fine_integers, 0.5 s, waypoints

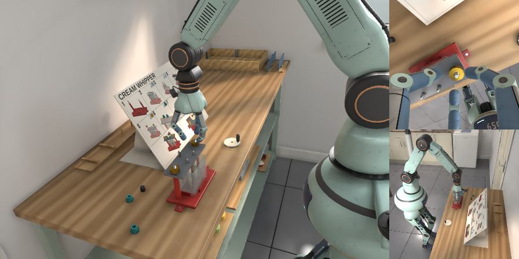R 441 -18 969, -1 0 -100, -86 -51 0, 40, tips 0 -29 147, 24 14 146, -24 14 147. Base. Camera 96 679 1421, 38 -79 -49, -91 -40 -7
44072,-1818,96885,27331,-15476,-86,4017,0,-2892,14682,2408,1362,14644,-2371,1428,14669,0,0,0

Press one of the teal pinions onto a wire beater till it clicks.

49382,6008,97007,28769,-12530,-65,5074,0,-3340,14674,2868,1626,14635,-2864,1654,14662,-14,2,0
